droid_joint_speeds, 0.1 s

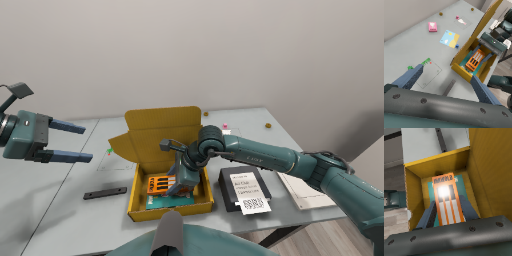R joints 52 29 -68 118 -113 73 -11, 352 29 57, 1 54 -84, 100 -2 0, 51. L joints 20 61 2 125 -85 82 -21, 407 242 209, 34 -61 -71, -87 -49 -1, 110. Torso joints 403. Base. Head -7 41. Camera 113 -10 489, 75 -9 -66, -12 -99 0

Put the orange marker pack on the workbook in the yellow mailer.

[-0.11, 0.01, -0.08, -0.08, -0.11, -0.12, -0.08, 0.57, 0.00, 0.00, 0.00, 0.00, 0.00, 0.00, 0.00, 0.00, 0.000, 0.000, 0.000, 0.00, 0.00, 0.00]
